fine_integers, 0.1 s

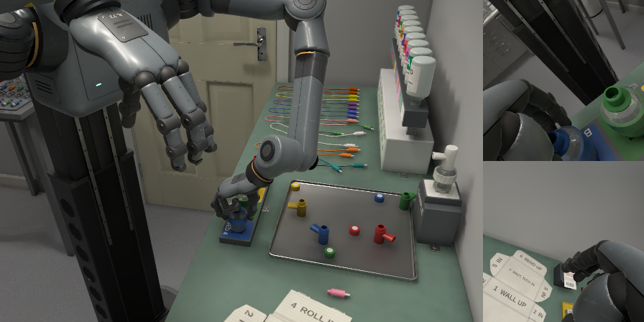R 517 -254 506, 0 0 -100, 100 0 0, 96, tips 17 -13 122, 29 106 123, 6 107 125, -18 107 121. L 332 90 70, 0 0 -100, 92 38 0, 43, tips 17 -16 124, 26 -76 124, 6 -75 125, -13 -42 56. Base. Camera 851 -529 729, -53 66 -53, 79 61 -4
51658,-25414,50614,-22213,-22192,-5,9600,1685,-1269,12194,2906,10595,12350,560,10699,12462,-1797,10678,12109,33239,8992,7010,-17448,-26085,15,4294,1702,-1628,12353,2621,-7623,12449,560,-7522,12457,-1349,-4211,5632,0,0,0

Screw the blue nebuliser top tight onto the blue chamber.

51599,-25335,50656,-22226,-22193,-4,9600,1682,-1267,12195,2905,10594,12350,560,10697,12462,-1797,10676,12109,33085,8986,7279,-12959,-28670,66,4547,1795,-1437,12352,2621,-7815,12448,560,-7666,12457,-1350,-4214,5627,-2,7,0
